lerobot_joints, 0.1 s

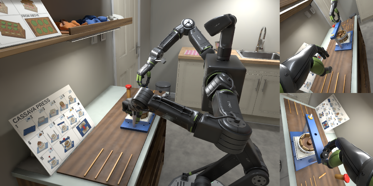R joints 139 34 -145 116 106 -20 21, 464 -110 218, 0 1 -100, 72 69 1, 21, tips 14 26 124, 24 63 126, 6 61 126, -10 42 56, -22 42 51. L joints 122 96 -114 113 124 -58 -44, 392 333 237, 15 -21 -97, -56 79 -26, 35, tips 15 -22 124, 24 -72 125, 6 -72 125, -10 -40 66, -21 -39 60. Torso joints 432. Base. Camera 164 1076 699, 24 -88 -40, -96 -27 0
{"right_j1.pos": 139.1, "right_j2.pos": 33.8, "right_j3.pos": -145.3, "right_j4.pos": 115.9, "right_j5.pos": 105.9, "right_j6.pos": -20.4, "right_j7.pos": 21.5, "right_grip.pos": 21, "right_thumb_x.pos": 14.0, "right_thumb_y.pos": 26.2, "right_thumb_z.pos": 124.1, "right_index_x.pos": 24.0, "right_index_y.pos": 62.8, "right_index_z.pos": 125.7, "right_middle_x.pos": 5.9, "right_middle_y.pos": 60.7, "right_middle_z.pos": 125.6, "right_ring_x.pos": -10.4, "right_ring_y.pos": 42.2, "right_ring_z.pos": 55.9, "right_little_x.pos": -21.9, "right_little_y.pos": 41.8, "right_little_z.pos": 51.1, "left_j1.pos": 122.1, "left_j2.pos": 95.7, "left_j3.pos": -113.9, "left_j4.pos": 113.3, "left_j5.pos": 124.2, "left_j6.pos": -57.8, "left_j7.pos": -44.0, "left_grip.pos": 37, "left_thumb_x.pos": 15.0, "left_thumb_y.pos": -21.7, "left_thumb_z.pos": 124.1, "left_index_x.pos": 23.9, "left_index_y.pos": -72.0, "left_index_z.pos": 125.3, "left_middle_x.pos": 6.4, "left_middle_y.pos": -72.2, "left_middle_z.pos": 125.5, "left_ring_x.pos": -9.9, "left_ring_y.pos": -40.1, "left_ring_z.pos": 65.6, "left_little_x.pos": -21.4, "left_little_y.pos": -39.1, "left_little_z.pos": 59.7, "t1.pos": 431.9, "forward.pos": 0.0, "left.pos": 0.0, "turn_left.pos": 0.0}

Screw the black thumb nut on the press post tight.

{"right_j1.pos": 142.0, "right_j2.pos": 30.9, "right_j3.pos": -146.9, "right_j4.pos": 119.6, "right_j5.pos": 87.1, "right_j6.pos": -21.9, "right_j7.pos": 51.4, "right_grip.pos": 6, "right_thumb_x.pos": 19.3, "right_thumb_y.pos": 38.5, "right_thumb_z.pos": 121.0, "right_index_x.pos": 22.4, "right_index_y.pos": 53.3, "right_index_z.pos": 122.6, "right_middle_x.pos": 5.9, "right_middle_y.pos": 52.4, "right_middle_z.pos": 122.0, "right_ring_x.pos": -10.1, "right_ring_y.pos": 42.1, "right_ring_z.pos": 56.0, "right_little_x.pos": -21.5, "right_little_y.pos": 41.8, "right_little_z.pos": 51.0, "left_j1.pos": 122.2, "left_j2.pos": 95.8, "left_j3.pos": -113.7, "left_j4.pos": 113.6, "left_j5.pos": 124.1, "left_j6.pos": -57.9, "left_j7.pos": -43.8, "left_grip.pos": 37, "left_thumb_x.pos": 14.8, "left_thumb_y.pos": -21.5, "left_thumb_z.pos": 124.6, "left_index_x.pos": 23.7, "left_index_y.pos": -72.7, "left_index_z.pos": 125.7, "left_middle_x.pos": 6.4, "left_middle_y.pos": -72.2, "left_middle_z.pos": 125.5, "left_ring_x.pos": -9.9, "left_ring_y.pos": -40.2, "left_ring_z.pos": 65.7, "left_little_x.pos": -20.7, "left_little_y.pos": -39.1, "left_little_z.pos": 58.9, "t1.pos": 431.4, "forward.pos": -0.1, "left.pos": 0.0, "turn_left.pos": 0.0}
